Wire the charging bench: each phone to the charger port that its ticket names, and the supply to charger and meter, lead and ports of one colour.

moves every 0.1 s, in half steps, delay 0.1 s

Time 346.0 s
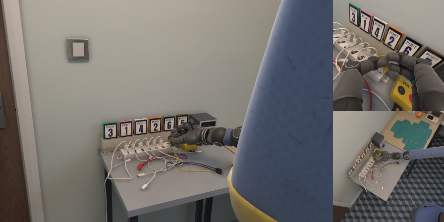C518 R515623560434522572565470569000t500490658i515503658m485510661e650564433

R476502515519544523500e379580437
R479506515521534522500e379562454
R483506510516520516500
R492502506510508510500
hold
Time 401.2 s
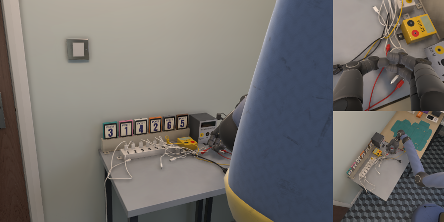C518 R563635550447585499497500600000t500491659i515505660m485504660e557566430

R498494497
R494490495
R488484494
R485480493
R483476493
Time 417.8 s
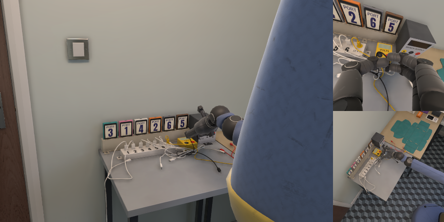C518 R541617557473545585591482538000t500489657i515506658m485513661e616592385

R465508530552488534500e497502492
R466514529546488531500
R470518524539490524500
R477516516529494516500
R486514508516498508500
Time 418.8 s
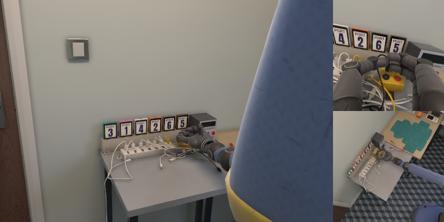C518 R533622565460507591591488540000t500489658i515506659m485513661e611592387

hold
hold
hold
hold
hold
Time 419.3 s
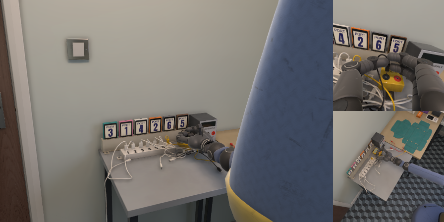C518 R532622565460507591591488540000t500489658i515506659m485513661e611592387

hold
hold
hold
hold
hold
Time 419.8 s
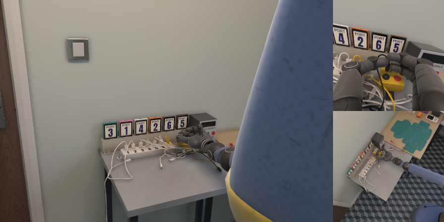C518 R532622565460507591591488540000t500489658i515506659m485513661e611592387

hold
hold
hold
hold
hold
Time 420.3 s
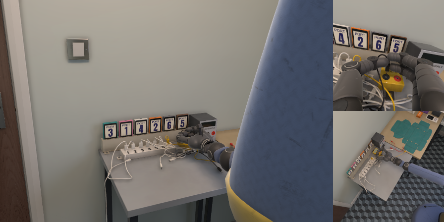C518 R532622565460507591591488540000t500489658i515506659m485513661e611592387

hold
hold
hold
hold
hold
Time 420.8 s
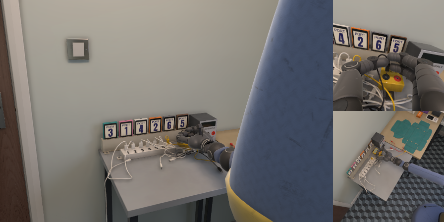C518 R532622565460507591591488540000t500489658i515506659m485513661e611592387

hold
hold
hold
hold
hold
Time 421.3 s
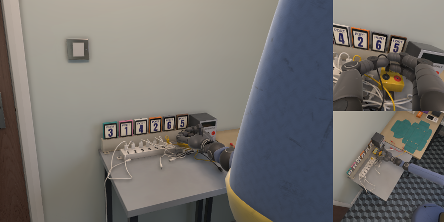C518 R532622565460507591591488540000t500489658i515506659m485513661e611592387

hold
hold
hold
hold
R499498498493498493500
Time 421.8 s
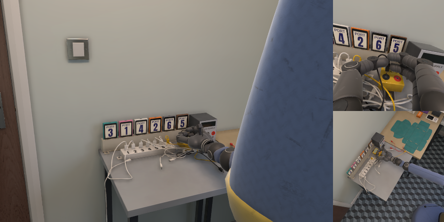C518 R532622565460507591591488540000t500489658i515506659m485513661e611592387

R498502501486498490500
R500502500490500493500t500507496i500497498m500490495
R499506498t500506496
R499508498499500498500
R499506498m500491496
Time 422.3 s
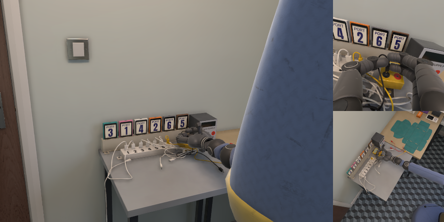C518 R532624566460515590590487542000t500489658i515506659m485513661e612591388

R500502497t500506497
hold
R500498497
hold
hold
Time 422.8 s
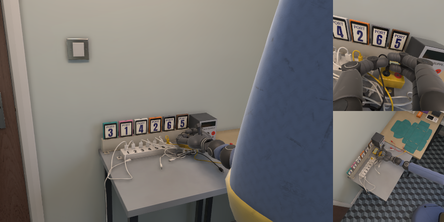C518 R532625566460516590590487542000t500489658i515506659m485513661e612591388

Rt500508496i500496498m500490495
R500500497t500510494i500495497m500488494
R500504497t500511493i500493496m500487493
R499510498t500512492i500492495m500485492
R499512498t500513492i500491495m500484492
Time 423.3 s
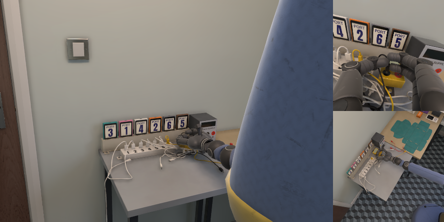C518 R532626566460516590590487542000t500489658i515505659m485513661e612591389

R500514497
R500516497t500513492
R499516496
R498516497
R499516498
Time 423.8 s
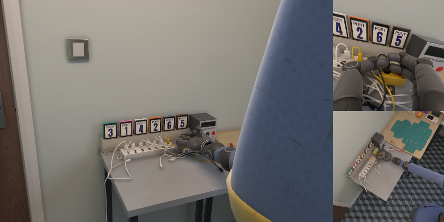C518 R532628566460515590590486542000t500489657i515505658m485513661e611591389

R500516497
hold
hold
R499510496
R499504496i500492495m500485492
R498502497t500507495i500497497m500490494
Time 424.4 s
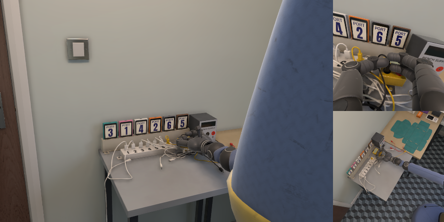C518 R532628566460516590590487542000t500489657i515505658m485513661e611591389

Rt500497499i500507500m500500497
Rt500490502i500514502m500506499
Rt500488502i500514502m500507499
Rt500489503i500513502m500507500
Rt500495501i500505501m500504500
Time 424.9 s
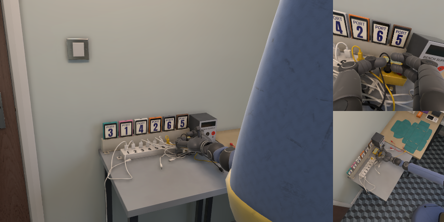C518 R532629566460516590590487542016t500480658i515518660m485518660e611591389

Ri500501500m500501500
Rm500499500
hold
Rt500501500i500499500
hold
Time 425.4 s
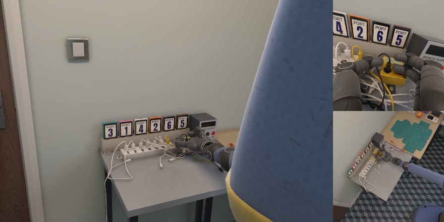C518 R532628566460516590590487542021t500477659i515521660m485520660e611591389

hold
hold
hold
hold
hold
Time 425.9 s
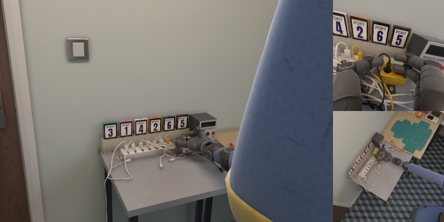C518 R532628566460516590590487542020t500478659i515520660m485520660e611591389

hold
R503496493t500501500
R505496487
R511494475499500498500
R517490461497500495500
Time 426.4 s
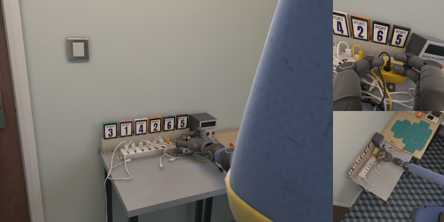C518 R533628563460516590590486542019t500479659i515520660m485520660e612592386

R521482451488502484500
R524476444482506471500
R520468449474508460500
R515468455466508456500
R514466465459506453500e469500515
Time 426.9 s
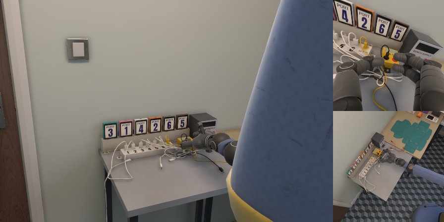C518 R539623551472542586586471542019t500479659i515520660m485520660e618593378

R515468472455502454500e426502523
R515468480449500456500e406496547
R520470493442496460500e408486585
R525474507436490465500e436470627
R535480522432484470500e461454655
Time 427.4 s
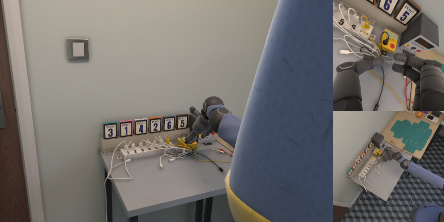C518 R545618546493582557572465560019t500479659i515520660m485520660e599591392

R547486538431478475500
R556494551433474482500
R561504555442474487500
R562514552455478492500
R556530544472484498500
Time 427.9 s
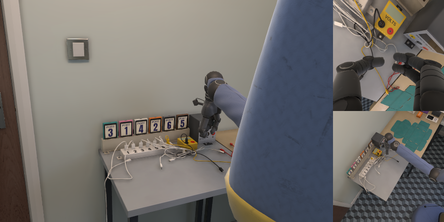C518 R560620558500600507552494585019t500479659i515520660m485520660e590576427

R540542533486490500500
R524548517494494499500
R512542506
R504532499
R500518497
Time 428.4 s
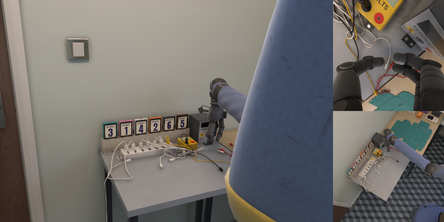C518 R566632563500600500548500588019t500479659i515520660m485520660e589572433

hold
hold
hold
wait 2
R497508502500496500500
R495522506500492500500
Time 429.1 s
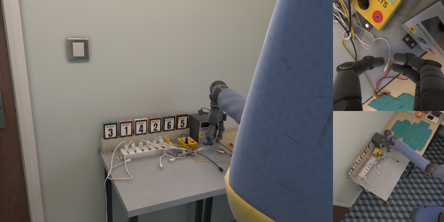C518 R565634563500600500547500588019t500479659i515520660m485520660e588572433

R495530506500492500500
R497532502500492500500
R499524498501492502500
R500514497501492502500
R499504496
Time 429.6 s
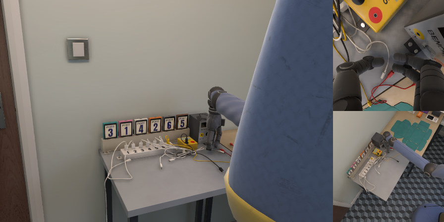C518 R565641564500600500541501591019t500479659i515520660m485520660e587571434

hold
R499496498
hold
Rt500504500i500496500m500496500
R502496499502500499500t500505500i500495500m500495500
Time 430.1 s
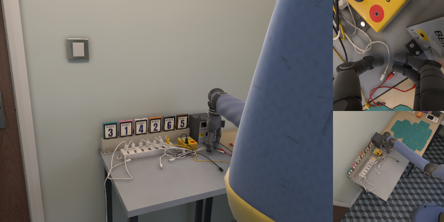C518 R565642564499600500540501592017t500480659i515520660m485519660e587571434

Ri500495500
Rt500504500i500495500m500495500
Rt500503500i500495500m500495500
Rt500503500i500495500m500495500
Rt500504500i500495500m500495500
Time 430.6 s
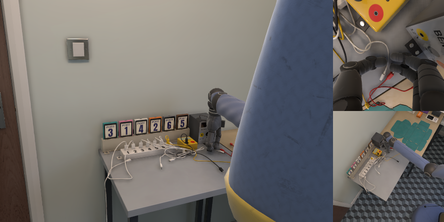C518 R565642564500600500540500592003t500486659i515511660m485511660e587571434

Rt500504500i500495500m500495500
Rt500504500i500496500m500496500
Rt500500499i500499500m500499500
Rt500502498i500498499m500498499
Rt500504497i500497498m500497498
Rt500505498i500496498m500496498
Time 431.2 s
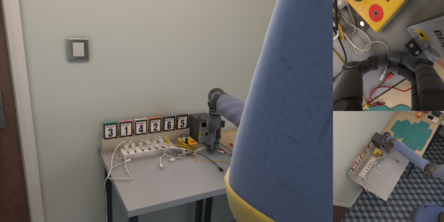C518 R565642564500600500540500592000t500490658i515507660m485507660e587571434

hold
hold
hold
Ri500497499
Rt500502499
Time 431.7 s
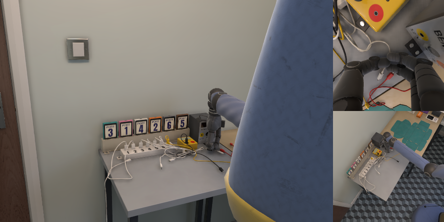C518 R565642564500600500540500592000t500493657i515505659m485505659e587571434

hold
hold
hold
Ri500498499
hold
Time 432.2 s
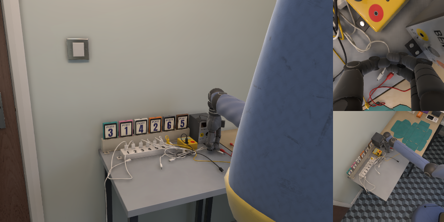C518 R565642564500600500540500592000t500493657i515505659m485505659e587571434

hold
Rt500501500i500499500m500499500
Rt500499501i500500501m500500501
Ri500499500
Rt500502499i500498499m500498499
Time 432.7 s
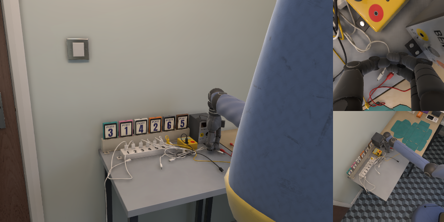C518 R565642564500600500540500592000t500492658i515506660m485505660e587571434

Rt500504498i500496498m500497498
hold
hold
hold
hold
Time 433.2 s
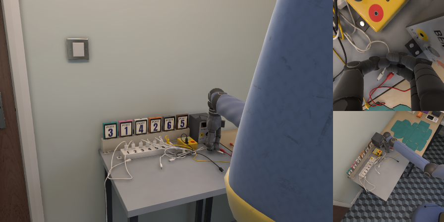C518 R565642564500600500540500592000t500493658i515505660m485505659e587571434

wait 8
R499492496500504500500
R498486494500506500500
R497478492500508500500
R496470488500512500500
R494462482500520500500
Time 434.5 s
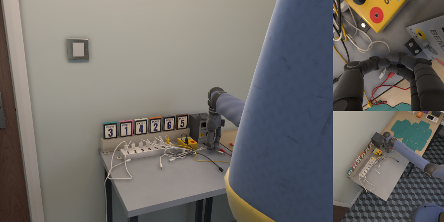C518 R564639563500600500544500590000t500493658i515505660m485505659e587572433

R493456476500526500500t500501500i500501500m500501500
R491452470499532498500t500499501m500501501
R491450467499536498500
R491452467500536500500
R491458467500534500500
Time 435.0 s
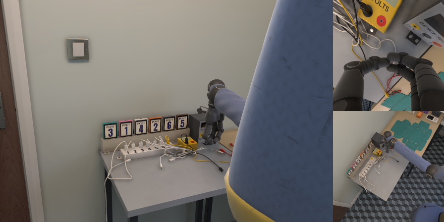C518 R562628557500600501566499575000t500492658i515506660m485506660e590575429

R493468473499526498500
R497476482499518498500
hold
R499494496498502501500
hold
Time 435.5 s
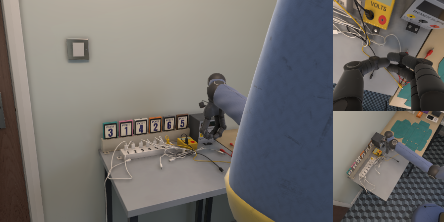C518 R561623552500600500578500562000t500492658i515506660m485506660e592576427

hold
hold
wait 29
R500498497
R502504503500496500500t500499500i500501500m500501500
R504510509500490500500t500494500i500507500m500507500
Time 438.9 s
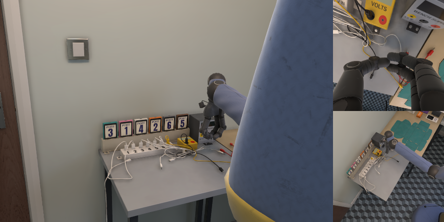C518 R561623552500600500578500563000t500492658i515506660m485506660e592576428

R505522521500480500500t500488501i500512500m500512500
R506532530500470500500t500488500i500512500m500512500
R508542536501464502500t500492500
R509548537503464500500
R509546530503470500500m500502500
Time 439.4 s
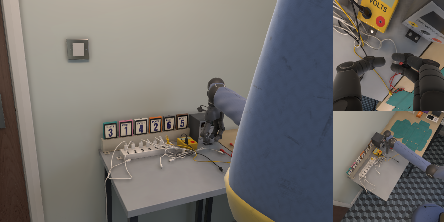C518 R563632560500600499561501579017t500479659i515518660m485518660e588572433

R508540521503478500500
R504532509503486500500
R500524503
R500516500
R502508499
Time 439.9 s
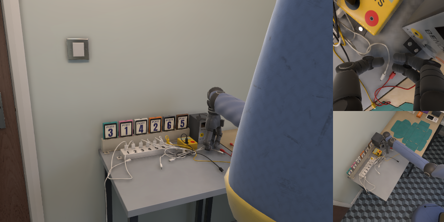C518 R564642564500600500549500587018t500479659i515519660m485520660e586570435

R500502497
hold
hold
hold
Rt500506500i500495500m500495500
R500500497
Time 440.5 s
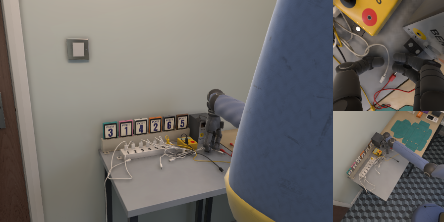C518 R564643564500600500549500587018t500479658i515519660m485520660e586570435

hold
Rt500503500i500495500m500495500
R499498496t500503500
Ri500496500m500496500
Rt500503500i500496500m500496500
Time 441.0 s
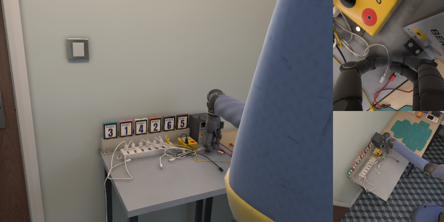C518 R564643564500600500549500587004t500486658i515512660m485512660e586570435

Rt500503501i500496501m500496501
Rt500504501i500496501m500496501
Rt500504500i500496500m500496500
R500500497t500504500i500495500m500495500
Rt500504500i500495500m500495500
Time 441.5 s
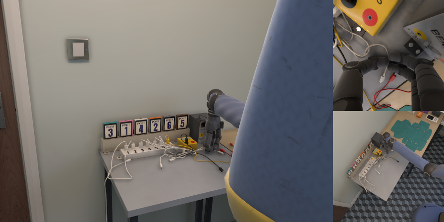C518 R564643564500600500549500587000t500490659i515507660m485507660e586570435

Rt500504500
Rt500500499i500499499m500499499
Rt500503498i500498498m500497498
Rt500505497i500496498m500496498
Rt500506497i500495498m500495498
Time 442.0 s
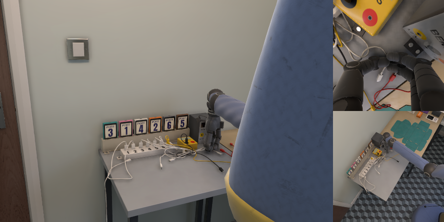C518 R564643564500600500549500587000t500491659i515505660m485506660e586570435

hold
hold
hold
hold
hold
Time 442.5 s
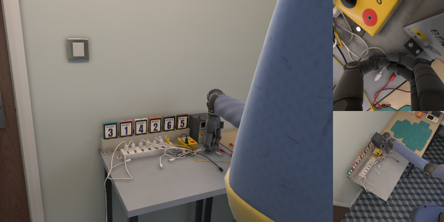C518 R564643564500600500549500587000t500491659i515504660m485505660e586570435

hold
R499496496
R499492496
R500484493500502500500
R499476491
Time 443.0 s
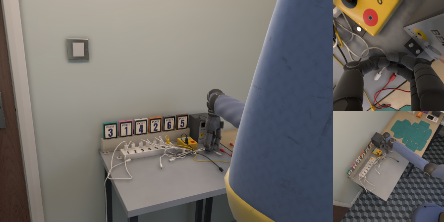C518 R564642564500600500550500587000t500491659i515504660m485505661e586571434

R499472491500502500500
R499474491500504500500
R498480494
R499486496
hold
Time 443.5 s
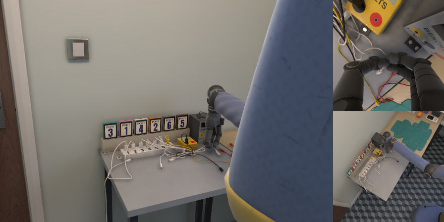C518 R563638563500600500552500586000t500491659i515504660m485505661e587572433

R500494497
hold
hold
hold
hold
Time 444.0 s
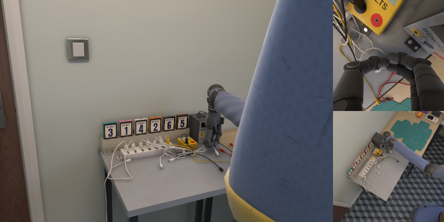C518 R563637562500600500552500586000t500491659i515504660m485505661e587572433

R500488493500504500500
R499476488500508500500
R498462480500512500500
R496450473500518500500
R492444461499524498500
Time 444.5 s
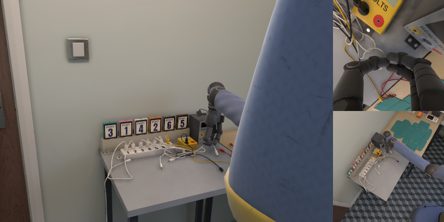C518 R563632560500600500557500582000t500491659i515504660m485505661e589573431

R488446452499530498500
R481458440497534500500
R477470433498538501500
R472482426498540501500
R470488423499540498500
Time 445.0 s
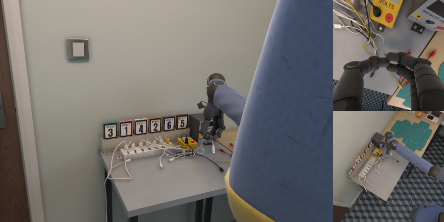C518 R558622546500600500579500562000t500491659i515504660m485505661e595579422

R465492424499540498500
R462496426497538500500
R457500430498534501500
R452504433498530501500
R452510439497528500500
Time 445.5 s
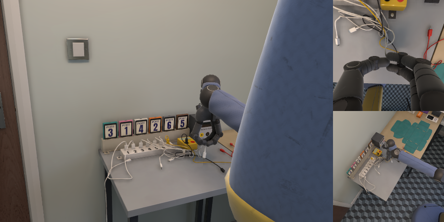C518 R547621526500600500595500530000t500491659i515504660m485505661e601583413

R456516445497524500500
R465524461500518500500
R475530476500512500500
R489538491498508501500
R495542503
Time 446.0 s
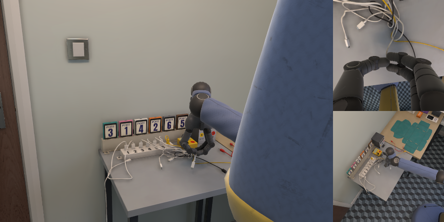C518 R539629517500600499599500515000t500491659i515504660m485505661e599585409

R501544512
R500540514
R500534514
R502526513
R502520506
